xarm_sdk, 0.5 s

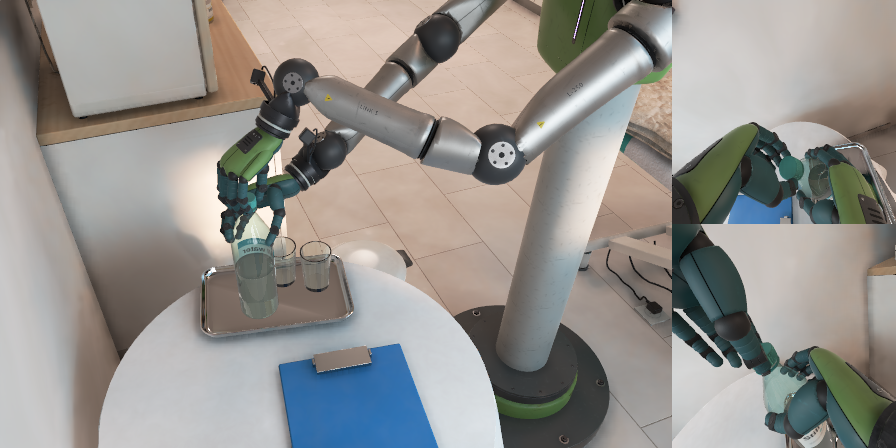R 729 216 193, 29 81 -51, 94 -33 1, 62, tips 16 10 124, 21 84 125, 4 89 125, -12 90 121, -27 83 109. L 728 215 276, -1 -1 -100, -90 -44 1, 25, tips 15 -24 124, 21 -67 126, 4 -62 126, -12 -60 122, -28 -62 109. Camera 674 1051 896, -9 -77 -64, -99 13 -1
right.set_servo_cartesian([729.1, 216.4, 193.5, 179.4, -59.2, 71.1])
right.set_gripper_position(545)
right.move_thumb(15.9, 9.8, 124.2)
right.move_index(21.1, 83.9, 125.4)
right.move_middle(4.2, 88.7, 125.3)
right.move_ring(-12.3, 90.0, 121.4)
right.move_little(-27.4, 82.8, 109.4)
left.set_servo_cartesian([728.1, 215.0, 275.9, 179.5, -0.2, -64.0])
left.set_gripper_position(225)
left.move_thumb(14.9, -23.9, 124.3)
left.move_index(21.0, -66.9, 125.6)
left.move_middle(3.6, -61.8, 125.5)
left.move_ring(-12.2, -59.7, 121.8)
left.move_little(-28.1, -61.6, 109.2)

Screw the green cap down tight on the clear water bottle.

right.set_servo_cartesian([728.7, 216.5, 192.5, 179.4, -59.2, 71.1])
right.set_gripper_position(415)
right.move_thumb(15.9, 56.6, 109.9)
right.move_index(19.7, 57.0, 120.4)
right.move_middle(4.7, 71.4, 122.4)
right.move_ring(-11.3, 82.6, 121.4)
right.move_little(-26.7, 81.7, 109.5)
left.set_servo_cartesian([727.8, 214.9, 275.7, 179.6, -0.2, -81.2])
left.set_gripper_position(76)
left.move_thumb(17.9, -56.1, 113.1)
left.move_index(20.6, -47.8, 119.8)
left.move_middle(4.5, -53.3, 121.3)
left.move_ring(-12.2, -59.4, 121.7)
left.move_little(-28.0, -61.4, 109.2)
